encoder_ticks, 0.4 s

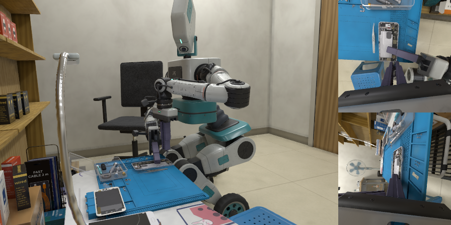R joints 34 -4 -76 82 -141 25 -97, 356 325 18, 18 92 -35, -7 -34 -94, 0. L joints 39 75 -41 135 81 -97 -113, 310 305 66, 0 -1 -100, 21 -98 0, 9. Torso joints 20. Camera 631 1286 373, -32 -93 -16, -94 33 -3
2438,2005,1184,2983,444,2329,945,0,2486,2899,1580,3585,2967,943,759,9,20

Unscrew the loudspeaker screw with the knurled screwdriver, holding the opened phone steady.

2439,2004,1184,2981,444,2332,946,0,2486,2899,1580,3585,2967,943,759,0,20
